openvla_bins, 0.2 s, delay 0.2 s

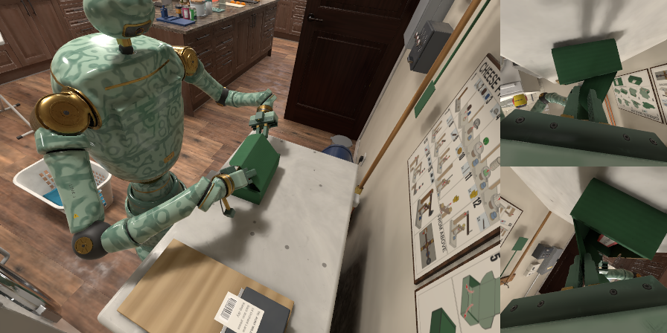R 3 23 754, 59 -24 77, -72 28 64, 6. L 43 -99 904, -13 91 -39, 87 -8 -49, 17. Base. Camera 656, 7 -71 -70

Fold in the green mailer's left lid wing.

127 128 128 128 128 128 0 129 116 111 152 101 157 109 128 128 128
